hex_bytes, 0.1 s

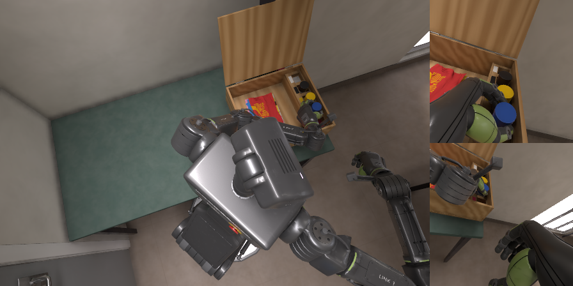R 484 981 235, 0 100 0, 19 0 98, 38, tips 8 6 124, 21 62 125, 4 57 125, -12 58 122, -28 59 109. L 407 1085 530, 61 59 53, 66 -1 -75, 35, tips 14 -22 124, 23 -71 125, 6 -72 125, -10 -42 56, -22 -42 51. Base. Camera 1194, -3 95 32, 100 3 0

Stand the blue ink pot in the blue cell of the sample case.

8008008008008008009B08008008008008008008008008008008008008008008007E280780E800800800CB3800800800800800800800800800800800800800800800800800800
